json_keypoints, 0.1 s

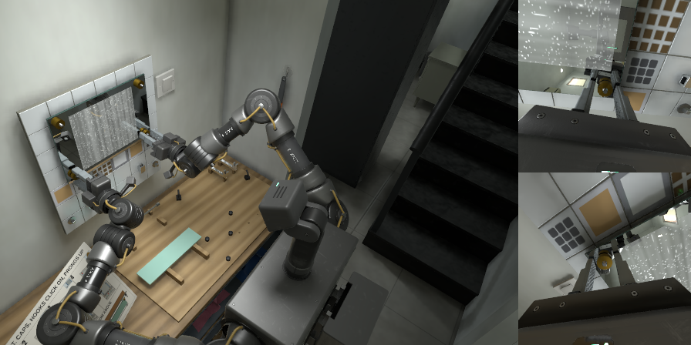R 718 -189 460, 100 -5 0, 5 96 28, 35. L 730 80 461, 100 -6 0, 1 12 -99, 35. Base. Camera -57 506 1315, 31 -64 -70, -84 -54 12
{"right": {"points": [598.1, -183.7, 460.1, 716.7, -216.0, 452.6, 719.2, -162.9, 467.9]}, "left": {"points": [610.4, 86.9, 460.6, 730.4, 83.5, 433.6, 730.0, 77.1, 488.2]}, "base": [0.0, 0.0, 0.000]}

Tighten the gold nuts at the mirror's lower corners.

{"right": {"points": [597.0, -182.1, 460.8, 715.6, -214.4, 453.3, 718.1, -161.4, 468.7]}, "left": {"points": [610.0, 87.7, 460.4, 730.0, 84.3, 433.4, 729.6, 77.9, 487.9]}}
